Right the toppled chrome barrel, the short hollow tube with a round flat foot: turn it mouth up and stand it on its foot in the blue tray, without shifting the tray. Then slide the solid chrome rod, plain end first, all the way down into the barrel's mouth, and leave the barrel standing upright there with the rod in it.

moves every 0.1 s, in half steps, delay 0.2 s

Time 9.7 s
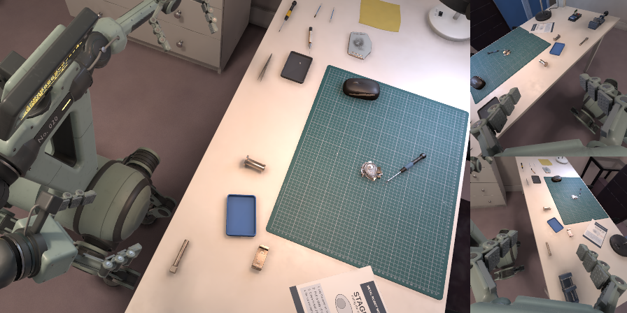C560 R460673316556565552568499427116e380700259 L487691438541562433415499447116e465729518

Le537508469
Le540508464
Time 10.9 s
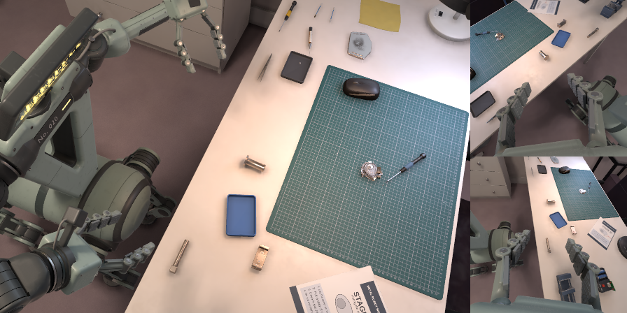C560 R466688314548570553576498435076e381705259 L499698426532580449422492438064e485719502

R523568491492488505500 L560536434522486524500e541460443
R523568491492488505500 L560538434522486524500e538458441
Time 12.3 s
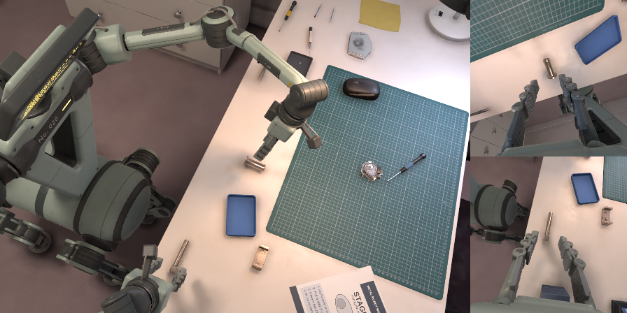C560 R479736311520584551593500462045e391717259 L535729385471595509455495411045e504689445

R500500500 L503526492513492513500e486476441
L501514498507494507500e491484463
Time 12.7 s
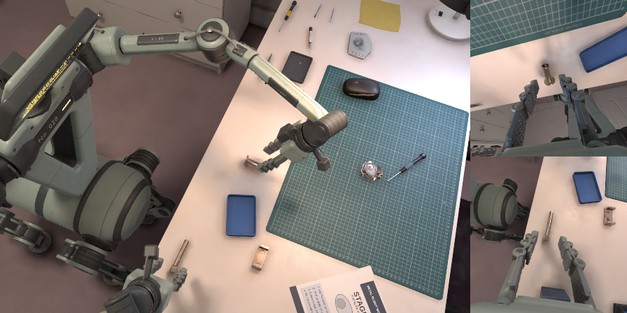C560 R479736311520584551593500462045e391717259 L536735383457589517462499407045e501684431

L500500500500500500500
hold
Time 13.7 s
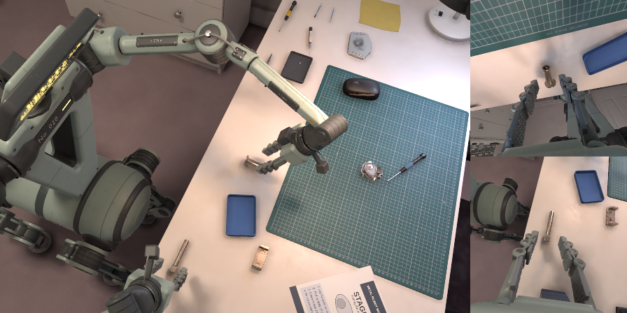C560 R479740312520584551593500463045e390719260 L535739384456588517462500407045e501685433

R502526508 L493528503
R502518504 L496518502
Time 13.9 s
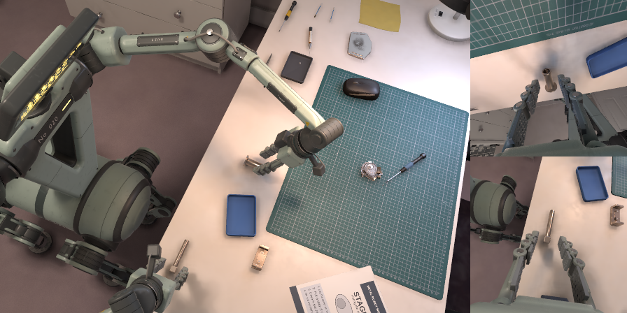C560 R479744314521584550593500462034e390720260 L534743384456588518463500407035e502686435

R502512504 L498512503
hold
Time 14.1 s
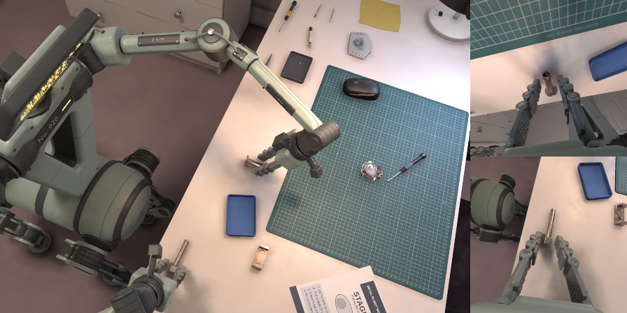C560 R480746314521584550593500462030e390720260 L534745385456588518462500407035e502686436

hold
hold
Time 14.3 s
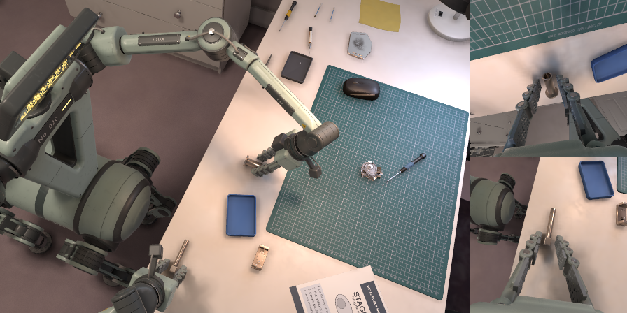C560 R480747314521584550593500462030e390721260 L534746385456588518462500407035e503687436

R500500500500500500470 L501500498500500500465
hold
L500500500
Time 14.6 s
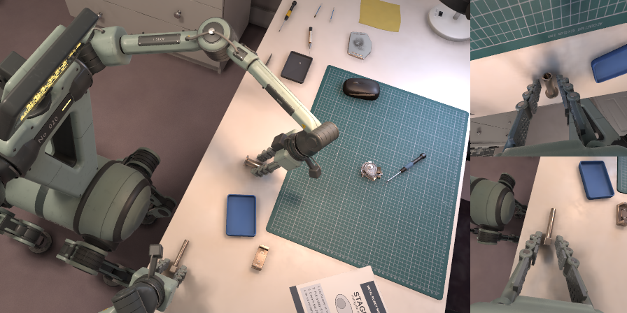C560 R480746314521584550593500462030e390721260 L534746385456588517463500407035e502687436

hold
hold
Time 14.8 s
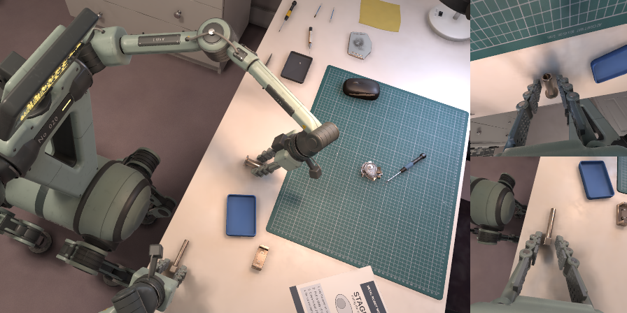C560 R480746314521584550593500462030e390721260 L534746385456588518463500407025e502687436

hold
hold
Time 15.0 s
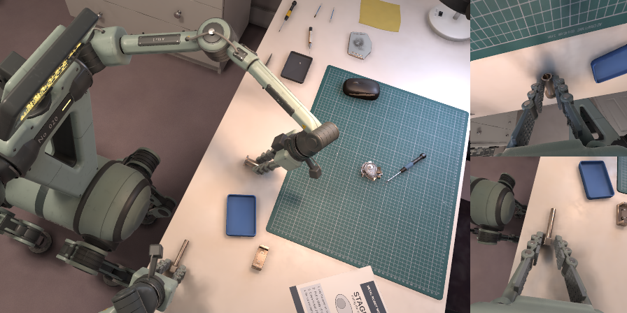C560 R480747314521584550593500462015e390721260 L534746385456588518462500407020e502687436

hold
hold
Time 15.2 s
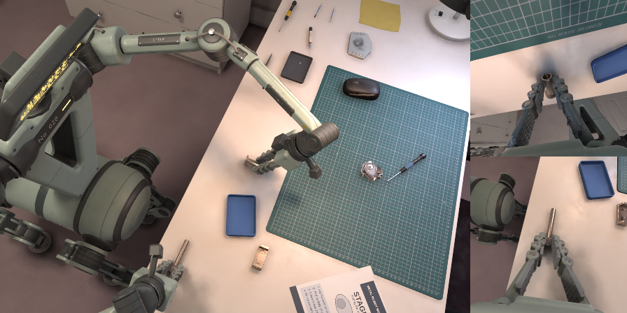C560 R480747314521584550593500462014e390721260 L534746385456588518463500407019e502687436

hold
R500492500498498499500 L500492500499500497500
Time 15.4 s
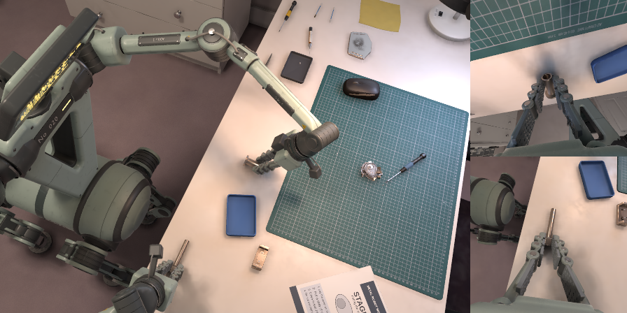C560 R480747314521584550593500462014e390721260 L534746385456588517463500407019e502687436

R502480501497496498500 L498484499498500496500
R504462500493492493500 L498472496492504490500
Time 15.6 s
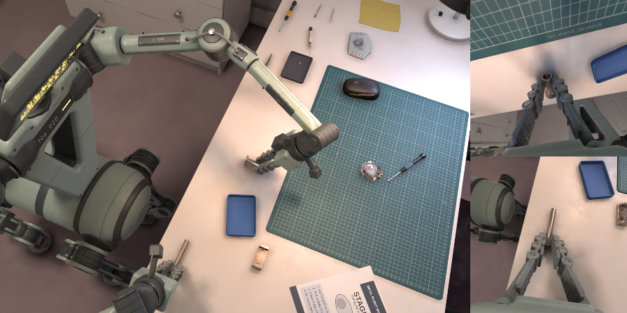C560 R480746314521584550593499463014e390721260 L534746385457589517462500407019e502686437

R510448499488486490500 L497464493486506484500
R514442500483480486500e529476502 L494458491482506476500
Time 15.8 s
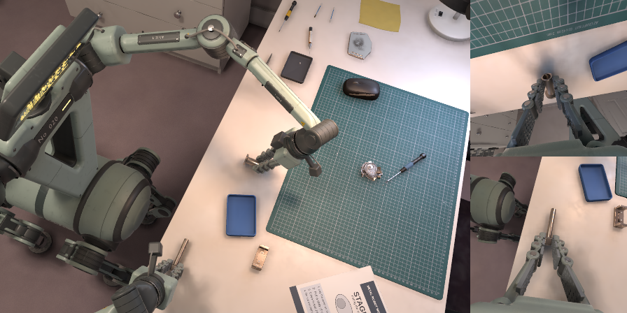C560 R480742315521585548594496466014e392719260 L534743384460590516461499408019e502684439

R518442502480478482500e539470506 L493460488477508473500
R520444506480476482500e534472506 L492464483477510473500
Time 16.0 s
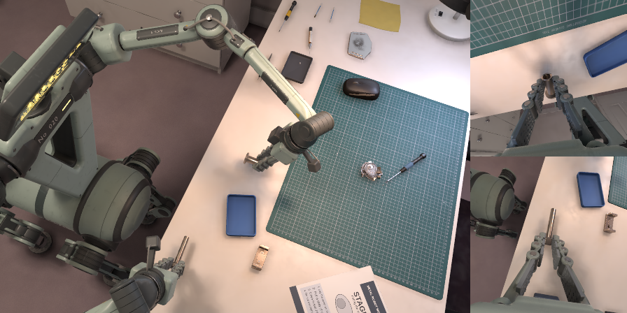C560 R482736314522587544596490473014e395717260 L533739383469594511459497409019e501679445

R522448507480476482500e538476508 L493468478477510473500
R523454508479476481500 L491470473478508471500
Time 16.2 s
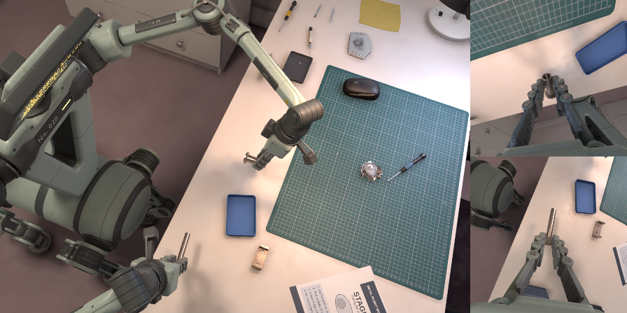C560 R484730315524589540597481483014e399714261 L532735382480598503455493411019e499675451

R522460510479476481500 L489476474478508471500
R524464511479476481500 L489478469477508473500e483480544
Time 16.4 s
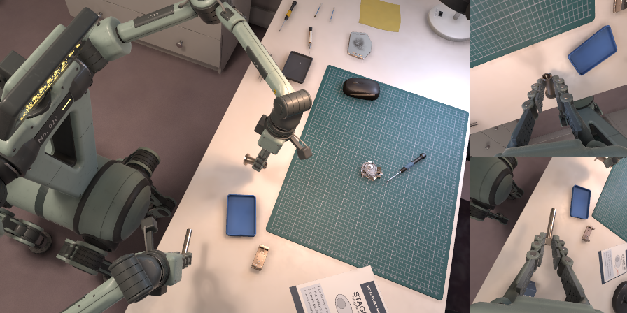C560 R487725316527590535596474494014e404711262 L531732379491599495451492413019e497673457

R525468514478476483500 L487482468477510473500e484482540
R525474516479476481500 L487486468478510471500
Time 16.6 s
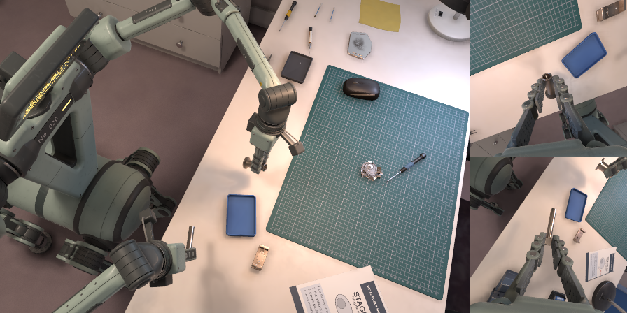C560 R489720317530590530594467505014e407709263 L530729375501599487447490416019e495670461

R525478516480476482500 L488490466476508470500
R523480515480476482500 L487494465475508472500
